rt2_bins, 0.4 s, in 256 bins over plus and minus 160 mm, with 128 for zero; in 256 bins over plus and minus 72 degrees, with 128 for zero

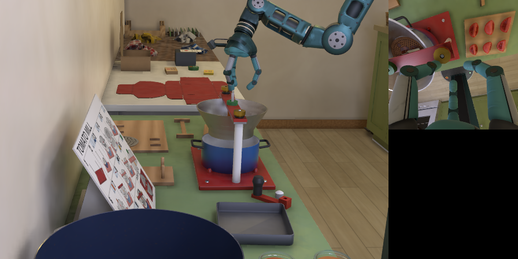R 489 -70 984, 1 0 -100, -70 -71 -1, 51, tips 0 -36 153, 28 16 152, -28 16 152. Base. Camera 750 1604 1356, -7 -95 -30, -100 7 2

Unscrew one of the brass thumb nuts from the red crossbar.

0 136 108 128 128 128 128 173 128 130 128 128 128 128 128 128 128 128 128 128
